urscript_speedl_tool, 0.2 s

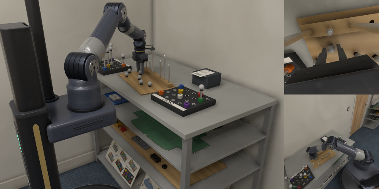R -22 524 1609, 0 100 -1, 54 -1 -84, 35. Base. Camera 556, -1 39 92, 100 2 0

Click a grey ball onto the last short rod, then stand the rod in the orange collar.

speedl(in_tool([-0.001, 0.001, 0.002, 0.00, 0.00, 0.00]), a=5)
rq_move(225)
set_base([0.000, 0.000, 0.00])
